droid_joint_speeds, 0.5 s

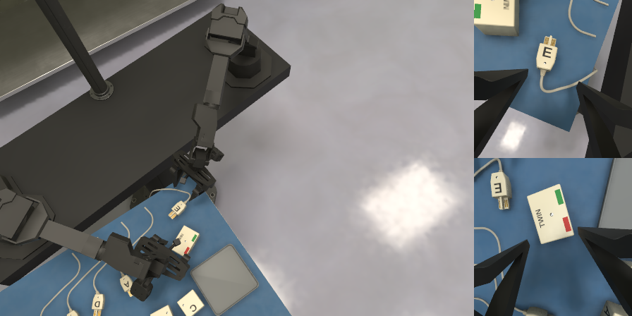R joints 30 33 74 24 72 96, 462 -145 56, -15 36 -92, 95 30 -4, 66. L joints 55 26 91 27 35 133, 332 -14 45, 7 -55 -83, -99 -11 -1, 66. Camera 744 -120 1127, -33 25 -91, 65 76 -2

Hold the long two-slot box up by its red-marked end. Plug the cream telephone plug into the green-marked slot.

[0.00, 0.03, 0.07, 0.08, -0.12, -0.16, 0.00, -0.01, 0.11, -0.13, 0.09, -0.03, -0.07, 0.35]
